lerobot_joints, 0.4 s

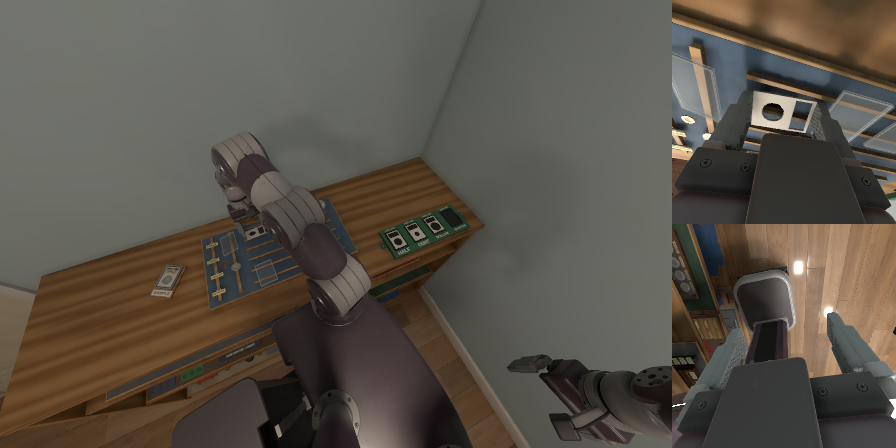R joints -3 -8 22 128 0 39 3, 302 -174 193, 0 0 -100, 0 -100 0, 94. L joints 103 49 17 75 -7 52 -10, -53 604 35, -4 -23 -97, 100 -4 -3, 69. Torso joints 739. Base. Head 59 56. Camera -24 63 742, 29 47 -83, 85 -52 0
{"right_j1.pos": -3.2, "right_j2.pos": -8.4, "right_j3.pos": 21.8, "right_j4.pos": 128.0, "right_j5.pos": 0.0, "right_j6.pos": 38.6, "right_j7.pos": 3.1, "right_grip.pos": 100, "left_j1.pos": 102.5, "left_j2.pos": 48.6, "left_j3.pos": 16.9, "left_j4.pos": 75.3, "left_j5.pos": -6.5, "left_j6.pos": 51.8, "left_j7.pos": -9.9, "left_grip.pos": 73, "t1.pos": 739.0, "forward.pos": 0.0, "left.pos": 0.0, "turn_left.pos": 0.0, "pan.pos": 58.7, "tilt.pos": 56.3}

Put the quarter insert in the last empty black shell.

{"right_j1.pos": -3.2, "right_j2.pos": -8.4, "right_j3.pos": 21.8, "right_j4.pos": 128.0, "right_j5.pos": 0.0, "right_j6.pos": 38.7, "right_j7.pos": 3.1, "right_grip.pos": 100, "left_j1.pos": 96.2, "left_j2.pos": 38.1, "left_j3.pos": 21.0, "left_j4.pos": 86.4, "left_j5.pos": -4.1, "left_j6.pos": 47.0, "left_j7.pos": 2.9, "left_grip.pos": 71, "t1.pos": 739.0, "forward.pos": 0.0, "left.pos": 0.0, "turn_left.pos": 0.0, "pan.pos": 58.6, "tilt.pos": 56.3}
